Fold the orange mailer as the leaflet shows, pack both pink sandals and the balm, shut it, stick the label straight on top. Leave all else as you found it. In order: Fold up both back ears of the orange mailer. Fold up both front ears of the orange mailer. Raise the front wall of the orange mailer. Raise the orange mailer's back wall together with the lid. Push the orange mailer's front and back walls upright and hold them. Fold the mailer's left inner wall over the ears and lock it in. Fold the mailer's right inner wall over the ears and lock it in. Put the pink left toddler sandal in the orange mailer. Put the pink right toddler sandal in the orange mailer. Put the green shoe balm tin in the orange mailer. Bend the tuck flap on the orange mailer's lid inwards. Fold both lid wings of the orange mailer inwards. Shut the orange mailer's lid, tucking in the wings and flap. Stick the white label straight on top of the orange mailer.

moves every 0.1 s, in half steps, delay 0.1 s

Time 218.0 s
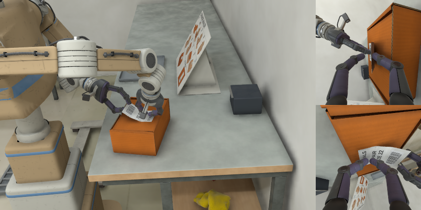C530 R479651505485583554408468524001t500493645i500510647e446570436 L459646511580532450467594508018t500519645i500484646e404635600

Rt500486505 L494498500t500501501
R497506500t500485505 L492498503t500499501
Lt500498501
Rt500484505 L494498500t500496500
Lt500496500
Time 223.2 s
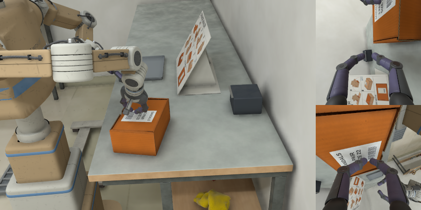C530 R465649509485583553408468525004t500489646i500510647e444568429 L465636554580533450467594508015t500516646i500484646e402605645

R475518506
R489518500 L499498499
R496512499
R497504497
R494492497
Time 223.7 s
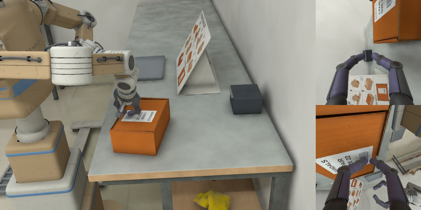C530 R459652510486583554408469524002t500491645i500510647e444570428 L465636554580533450467594508015t500516646i500484646e402604645

R496476496t500497501
R504452482
R509442470
R505460477t500501500
R501482490t500501500
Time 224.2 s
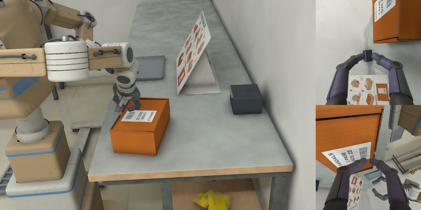C530 R460644507485583553408468524005t500489646i500510647e442565425 L465636554580533450467594508015t500516646i500484646e402604645

hold
hold
hold
hold
L496496496
R497500497 L497496494
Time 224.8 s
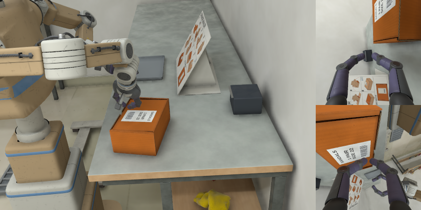C530 R461642506485583553408468524004t500490646i500510647e442564424 L465636554580533450467594508015t500516646i500484646e402604645

hold
hold
hold
R500488486t500488500i500512500 L500490511t500512500i500487500
R503478470t500476500i500523500 L505482524t500524500i500476500
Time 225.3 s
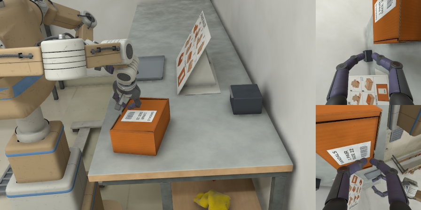C530 R461643506485583553408468524004t500489646i500511647e442564424 L465636554580533450467594508016t500517646i500484646e402605644

R504468455t500467500i500534500 L511472538t500529500i500470500
R504462443t500473500i500528500 L514468546i500478500
R505460439 L511472541
R507462440 L508478529
R504466449 L505486515
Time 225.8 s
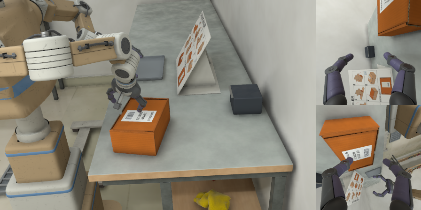C530 R463634492486583553408468524076t500453646i500546647e437559415 L468629564580533450467594508077t500547646i500454647e398593652

R503474462 Lt500501500
R501486479
hold
L497498500
hold
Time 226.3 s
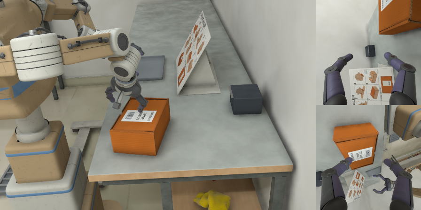C530 R464630486485583553408468524078t500452646i500547647e433556410 L469628565580533450467594508079t500548646i500453647e396591654

hold
hold
hold
hold
hold
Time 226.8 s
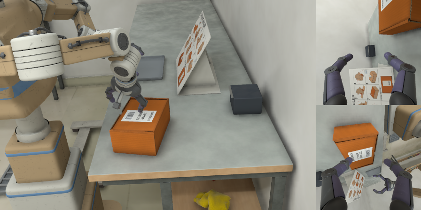C530 R463630486485583553408468524078t500452646i500547647e434556410 L469628565580533450467594508079t500548646i500453647e396591654

hold
R497496500
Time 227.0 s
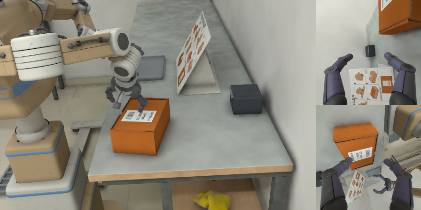C530 R463630486485583553408468524078t500452646i500547647e434556410 L469628565580533450467594508079t500548646i500453647e396591654

done
